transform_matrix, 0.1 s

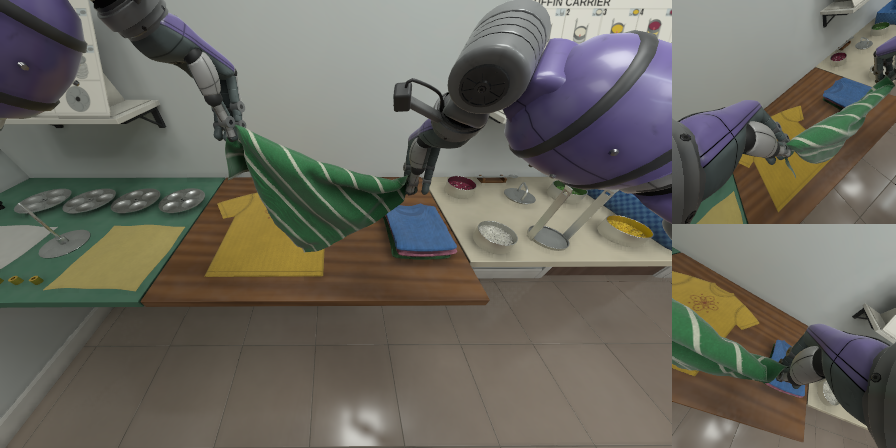R 522 -139 1102, -7 6 -100, 99 -11 -8, 0, tips 15 47 124, 22 53 126, 7 52 126, -13 47 122. L 519 163 1204, -16 -12 -98, -95 28 12, 0, tips 15 -48 124, 22 -55 126, 3 -49 126, -12 -47 122. Base. Head 0 42. Camera 166 0 1331, 74 0 -67, 0 -100 0
right matrix: 0.110 0.991 -0.073 0.522 0.993 -0.106 0.055 -0.139 0.047 -0.079 -0.996 1.102; gripper: 0.000; thumb: 0.015 0.047 0.124; index: 0.022 0.053 0.126; middle: 0.007 0.052 0.126; ring: -0.013 0.047 0.122
left matrix: -0.257 -0.953 -0.161 0.519 -0.953 0.278 -0.119 0.163 0.158 0.123 -0.980 1.204; gripper: 0.000; thumb: 0.015 -0.048 0.124; index: 0.022 -0.055 0.126; middle: 0.003 -0.049 0.126; ring: -0.012 -0.047 0.122
base: 0.000 0.000 0.000
head: 0.002 0.734

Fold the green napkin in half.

right matrix: 0.057 0.991 -0.124 0.515 0.994 -0.068 -0.089 -0.150 -0.096 -0.119 -0.988 1.125; thumb: 0.021 0.087 0.098; index: 0.019 0.025 0.111; middle: 0.005 0.038 0.118
left matrix: -0.145 -0.975 -0.166 0.512 -0.981 0.163 -0.103 0.166 0.128 0.148 -0.981 1.181; thumb: 0.022 -0.091 0.097; index: 0.019 -0.026 0.111; middle: 0.006 -0.034 0.117
